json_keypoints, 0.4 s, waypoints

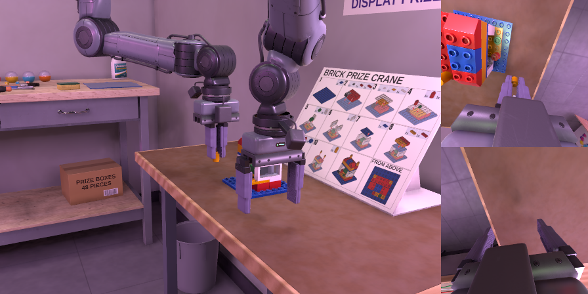R 358 -222 62, 0 0 -100, 96 28 0, 94. L 305 32 83, 0 0 -100, -96 -28 0, 14. Base. Camera 148 -866 332, 18 95 -25, 98 -18 1
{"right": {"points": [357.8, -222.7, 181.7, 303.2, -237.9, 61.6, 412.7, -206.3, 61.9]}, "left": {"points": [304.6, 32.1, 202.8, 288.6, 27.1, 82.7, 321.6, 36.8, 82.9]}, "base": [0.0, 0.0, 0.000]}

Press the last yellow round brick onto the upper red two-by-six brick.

{"right": {"points": [357.8, -222.6, 181.8, 303.2, -237.8, 61.7, 412.6, -206.3, 61.9]}, "left": {"points": [365.2, 8.4, 268.8, 352.0, 4.6, 148.8, 379.3, 12.6, 148.9]}}
